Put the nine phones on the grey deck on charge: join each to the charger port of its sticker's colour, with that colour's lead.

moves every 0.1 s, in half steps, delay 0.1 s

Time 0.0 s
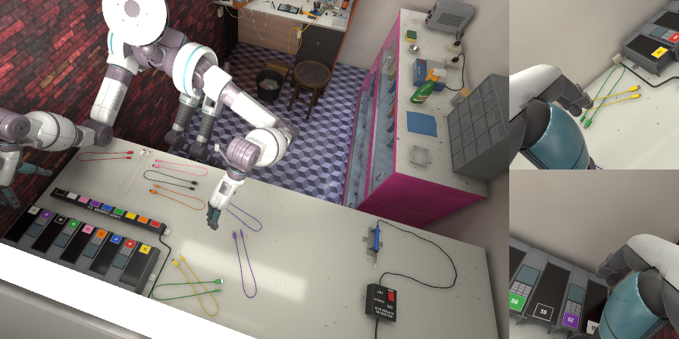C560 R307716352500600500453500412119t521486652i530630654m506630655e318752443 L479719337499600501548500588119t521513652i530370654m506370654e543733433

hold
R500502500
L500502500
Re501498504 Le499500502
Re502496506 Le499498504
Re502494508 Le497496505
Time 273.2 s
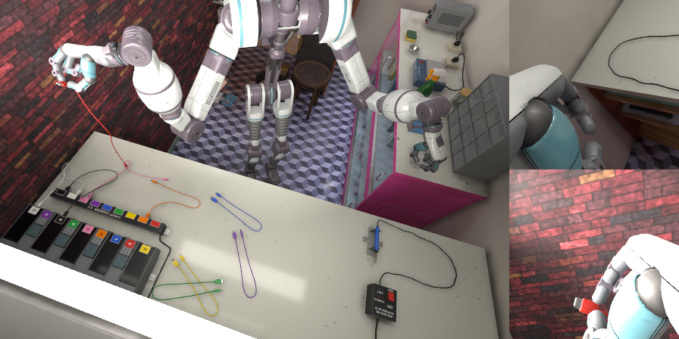C560 R363640401442563448420468550001t523543633i527574635m509556579e434727435 L687727391500600500447500585002t524458633i527425635m509446593e659739505

hold
hold
hold
hold
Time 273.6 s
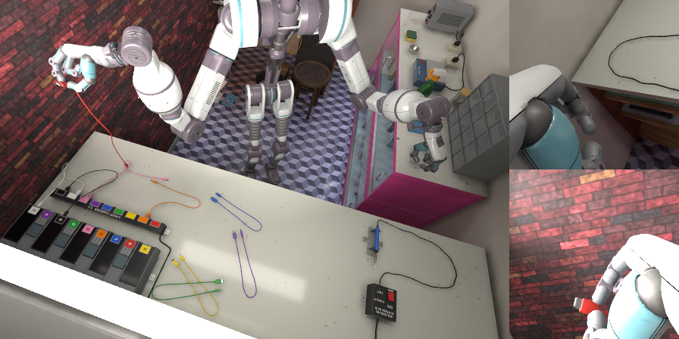C560 R363640401442563448420468550001t523543633i527574635m509556579e434727435 L687727391500600500447500585002t524458633i527425635m509446593e659739505

R505524496e536518493
R508550493499500498500e572538495
R513580488498500499500t501505498e582558521
R517596486498500499500e577570547
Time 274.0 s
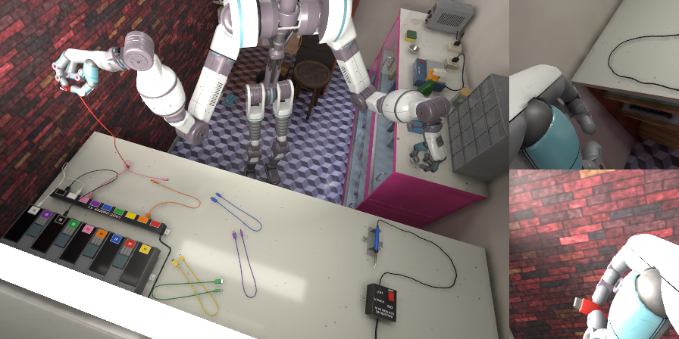C560 R364646400443564448419468550001t523543633i527574635m509556579e441731434 L687727391500600500447500585002t524458633i527425635m509446593e659739505

R523616480502498493500e574572559
R526620475505498488500e570558552
R532620469511500482500e567540536
R539620463516498476500e561528521
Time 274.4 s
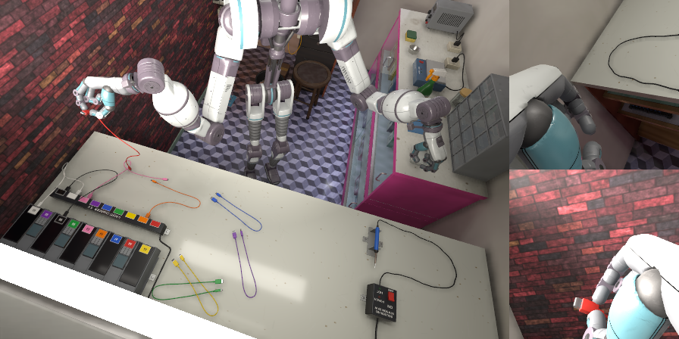C560 R370673395448568448417473548001t524543633i527574635m509556579e461747447 L687727391500600500447500585002t524458633i527425635m509446593e659739504

R543612457517498474500e538520522
R547614454517498474500t501507498i502493496e534516521
R547610456518498476500t501508497i502492495e543512510
R547610456520498475500t501509497i502491495e549508502
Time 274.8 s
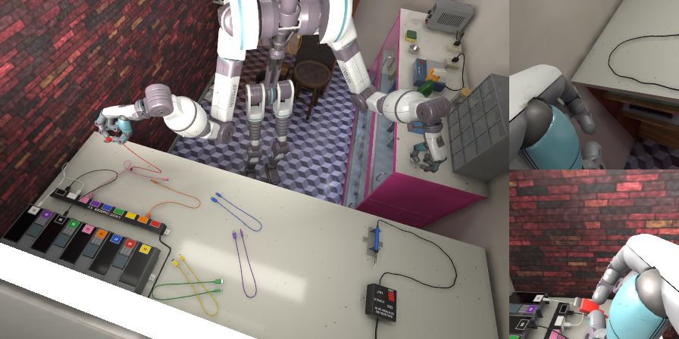C560 R380698387462582457412483545001t524543633i527574635m509556579e470751451 L687727391500600500447500585002t524458633i527425635m509446593e659739504

R550608451520500477500t501510496i502490494e547504498
R552608451520500477500t501511495i502488493e545502497
R551612453521498479500e541502498
R548610452521498479500e538500495
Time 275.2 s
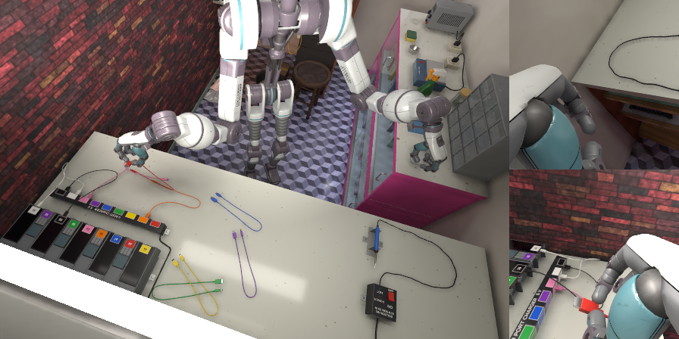C560 R390719378475591468410490543001t524543633i528574635m509556579e478751451 L687727391500600500447500585002t524458633i527425635m509446593e659739504

R548608452521500481500e533496490
R548610452522500483500e530494489
R547612450521500485500e528494489
R547608448517500488500e525492486
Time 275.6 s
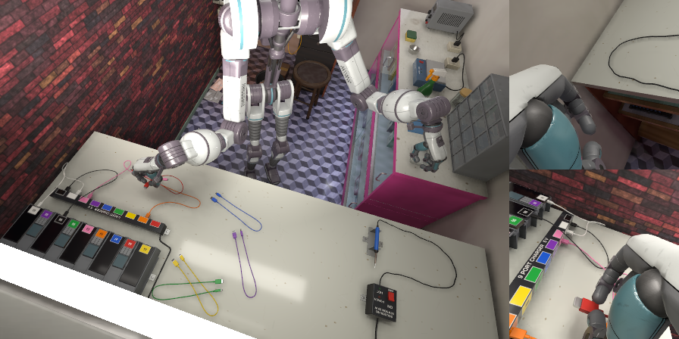C560 R402744369488598484409496541001t524543633i527574635m509556579e485751450 L687727391500600500447500585002t524458633i527425635m509446593e659739504

R536598447510500493500
R523586447
R512568450
R501554456
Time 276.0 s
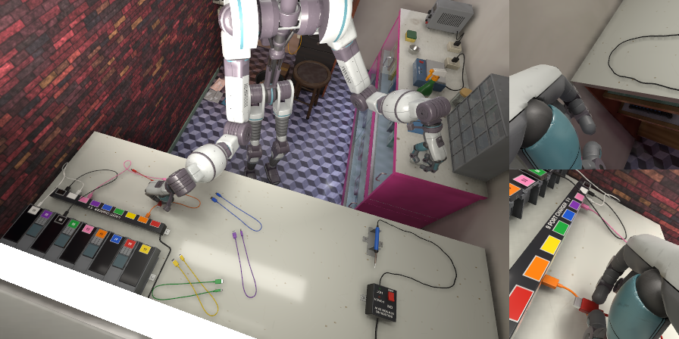C560 R411767356494600493409497541001t524543633i527574635m509556579e490749446 L687727391500600500447500585002t524458633i527425635m509446593e659739504

R495536462
R493522471
R495510485
Rt501509496i501490494
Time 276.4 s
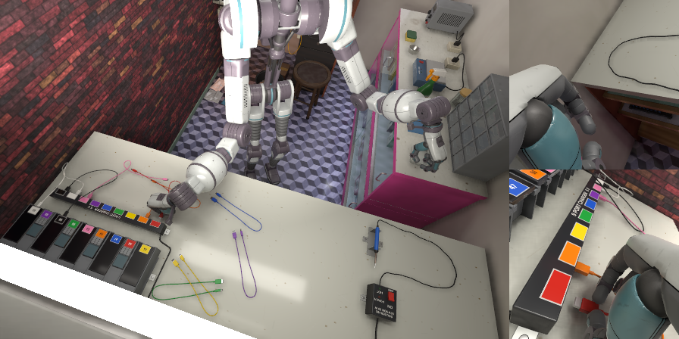C560 R410774349494600493409497541001t524543633i527574635m509556579e489747443 L687727391500600500447500585002t524458633i527425635m509446593e659739504

Rt501505498i501493496
Rt501504498i501494497
hold
hold
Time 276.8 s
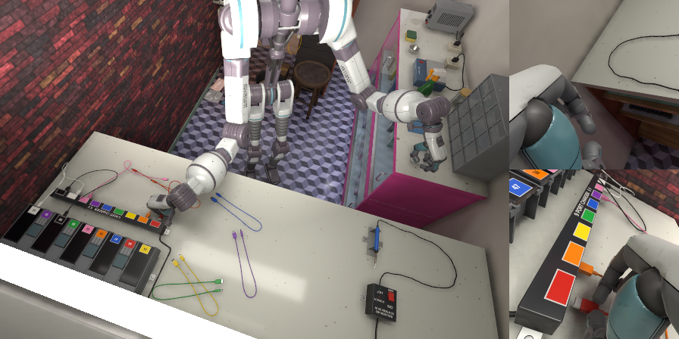C560 R410775349494600492409497541001t524543633i527574635m509556579e489747443 L687727391500600500447500585002t524458633i527425635m509446593e659739504

R498500501i501495497
hold
hold
R500498500
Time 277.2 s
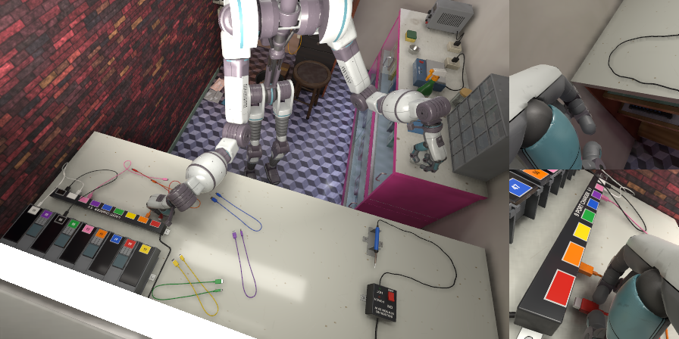C560 R410775349494600492409497541001t524543633i527574635m509556579e489747443 L687727391500600500447500585002t524458633i527425635m509446593e659739504

hold
hold
hold
hold
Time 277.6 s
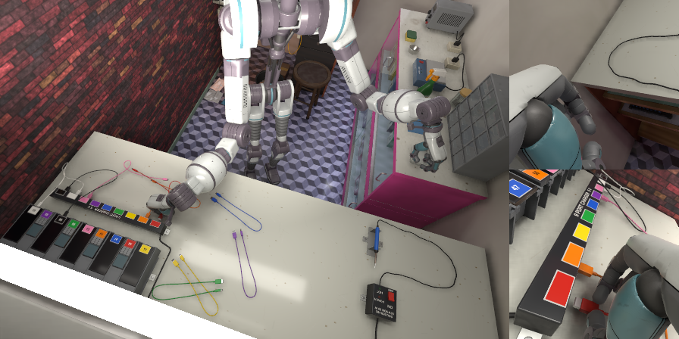C560 R410774349494600492409497541001t524543633i527574635m509556579e489747443 L687727391500600500447500585002t524458633i527425635m509446593e659739504

hold
hold
R498498494504500499500
R499496490505502496500
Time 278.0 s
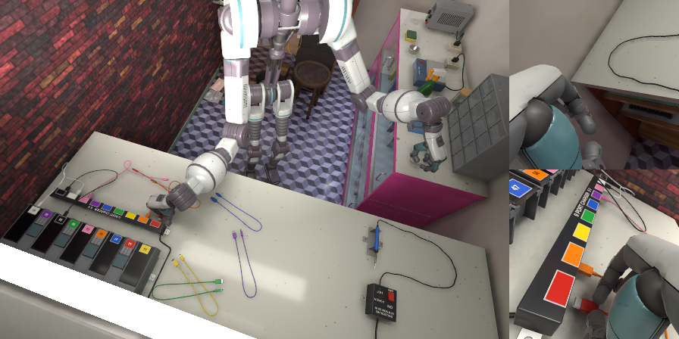C560 R410774349494600492409497541001t524543633i527574635m509556579e489747443 L687727391500600500447500585002t524458633i527425635m509446593e659739504

R498496488
R498502492
hold
hold
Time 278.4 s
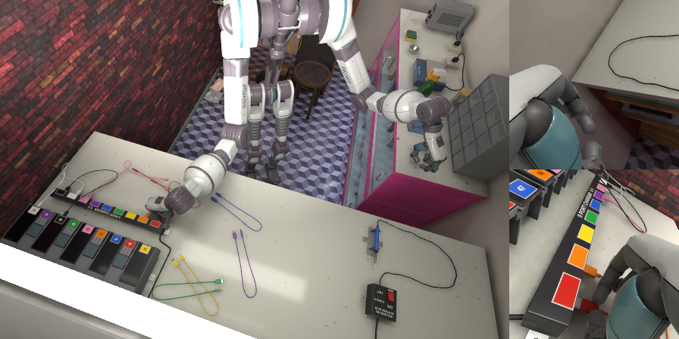C560 R409774347495600495409498542001t524543633i527574635m509556579e487745440 L687727391500600500447500585002t524458633i527425635m509446593e659739504

hold
hold
hold
hold
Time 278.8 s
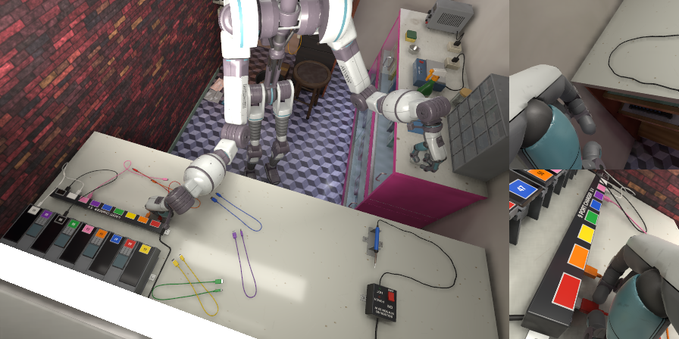C560 R409774347495600495409498542001t524543633i527574635m509556579e487745440 L687727391500600500447500585002t524458633i527425635m509446593e659739504

hold
hold
hold
hold
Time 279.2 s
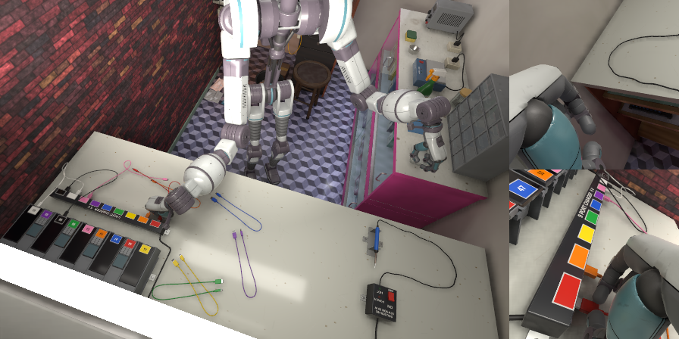C560 R409774347495600495409498542001t524543633i527574635m509556579e487745440 L687727391500600500447500585002t524458633i527425635m509446593e659739504

hold
hold
hold
hold
